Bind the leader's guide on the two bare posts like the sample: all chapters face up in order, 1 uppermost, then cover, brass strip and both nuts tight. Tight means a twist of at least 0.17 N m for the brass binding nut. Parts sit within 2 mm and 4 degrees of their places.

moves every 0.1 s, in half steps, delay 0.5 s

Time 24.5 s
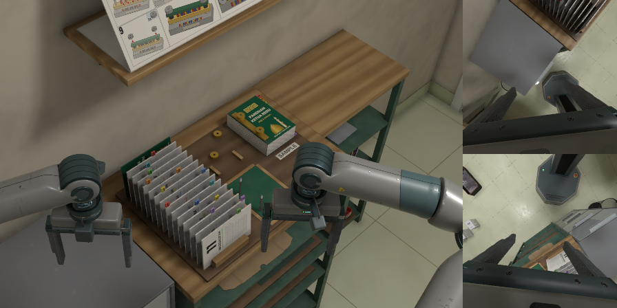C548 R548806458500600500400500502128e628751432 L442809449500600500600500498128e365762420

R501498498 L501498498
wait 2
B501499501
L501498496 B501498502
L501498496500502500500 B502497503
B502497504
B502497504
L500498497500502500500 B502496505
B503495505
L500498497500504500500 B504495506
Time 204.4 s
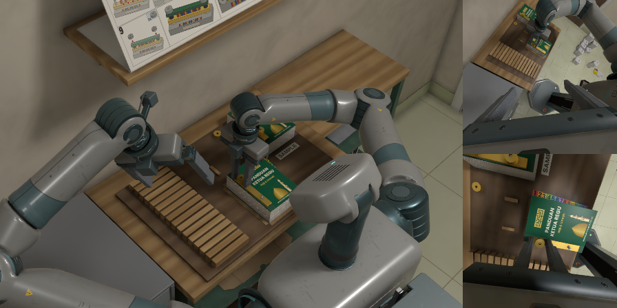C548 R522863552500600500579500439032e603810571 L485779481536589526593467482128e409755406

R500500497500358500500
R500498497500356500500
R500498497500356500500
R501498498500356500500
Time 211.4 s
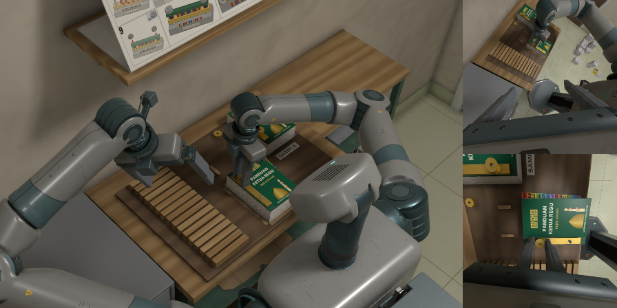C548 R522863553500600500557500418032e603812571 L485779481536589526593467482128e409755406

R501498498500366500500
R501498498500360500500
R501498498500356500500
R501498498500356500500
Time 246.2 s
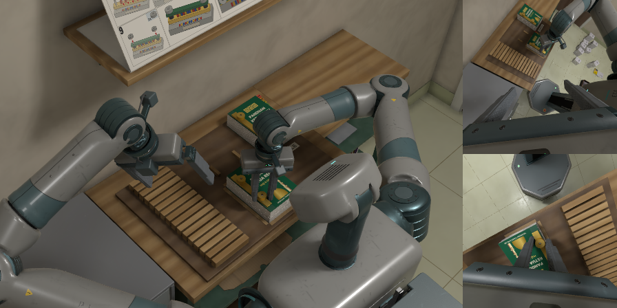C548 R536863538500600500403500476032e613800573 L485779481536589526593467482128e409755406

R501498498500426500500
hold
hold
R500498497500498500468
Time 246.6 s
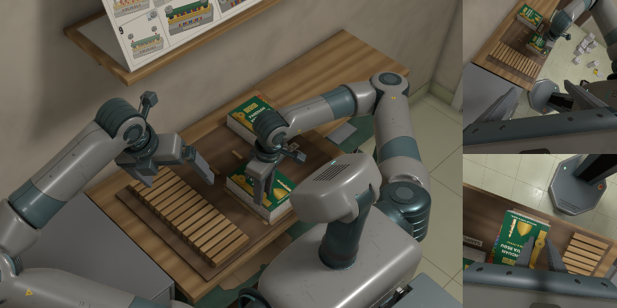C548 R536863538500600500453500412032e613799573 L485779481536589526593467482128e409755406

hold
hold
hold
R501498498500526500500
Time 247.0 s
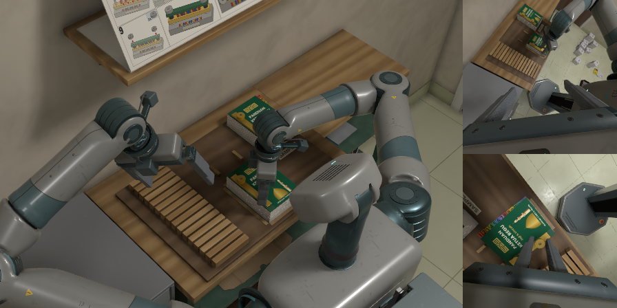C548 R536863538500600500493500400032e613798573 L485779481536589526593467482128e409755406

R501498498500570500500
R501498498500612500500e496502499
R501498498500634500500
R501498498500640500500
R501498498500642500500
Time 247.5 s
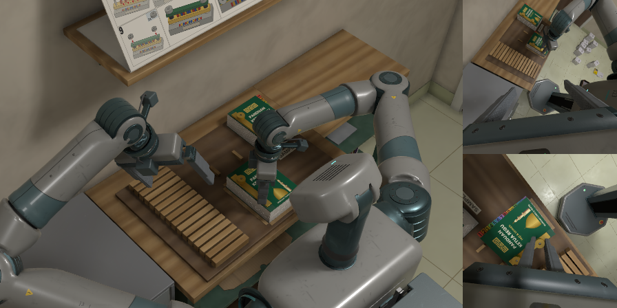C548 R536863538500600500494500400023e613798573 L485779481536589526593467482128e409755406

R501498498500644500500
R501498498500644500500
R501498498500644500500e498508499
R501498498500644500500
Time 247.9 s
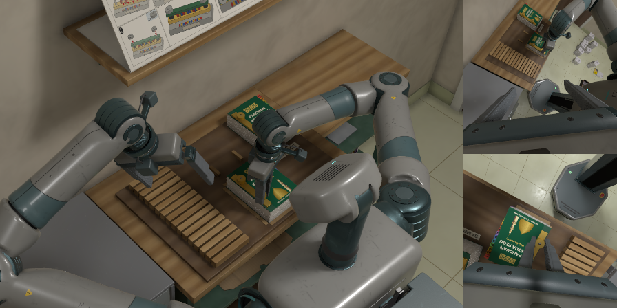C548 R536863538500600500445500416022e613798573 L485779481536589526593467482128e409755406

R501498498500644500500
R501498498500644500500
R501498498500644500500e498510499
R501498498500644500500
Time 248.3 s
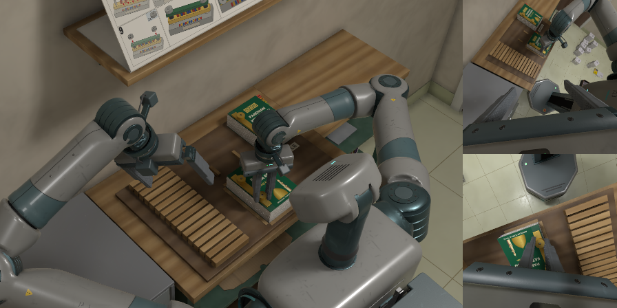C548 R536863538500600500401500484022e613801573 L485779481536589526593467482128e409755406

R501498498500644500500
R501498498500644500500
R501498498500644500500e497512498
R501498498500644500500
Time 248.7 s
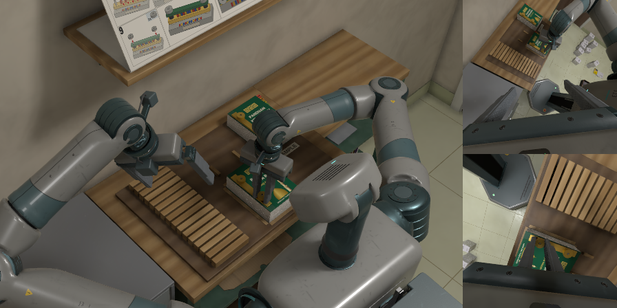C548 R536863538500600500416500554022e613802572 L485779481536589526593467482128e409755406

R501498498500642500500
R501498498500642500500e498508499
R501498498500644500500
R501496498500644500500
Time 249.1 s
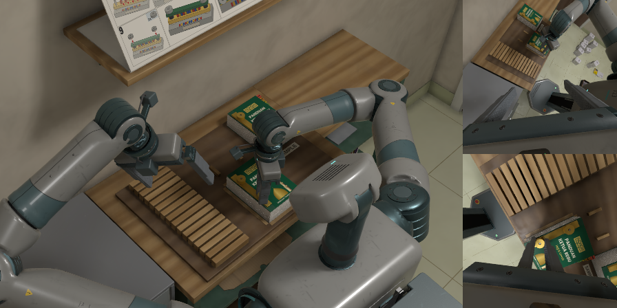C548 R536863538500600500494500600022e613804572 L485779481536589526593467482128e409755406

R501496498500644500500
R501496498500644500500
R501496498500644500500e497510498
R501496498500644500500
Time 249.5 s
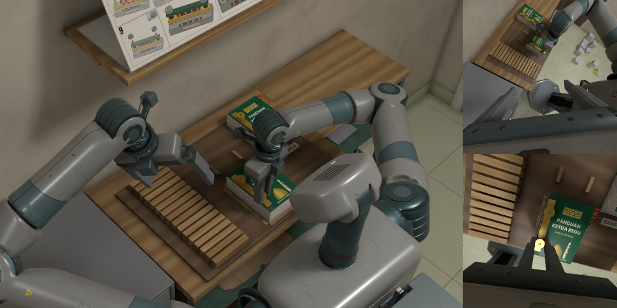C548 R536863538500600500570500572022e613806572 L485779481536589526593467482128e409755406

R501496498500618500500
R500496497500574500500
hold
hold
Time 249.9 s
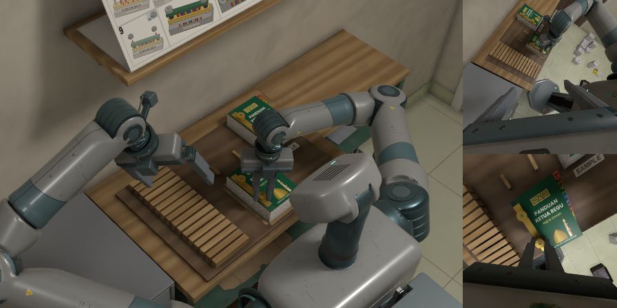C548 R536864538500600500600500496022e613808571 L485779481536589526593467482128e409755406

hold
hold
hold
R501496498
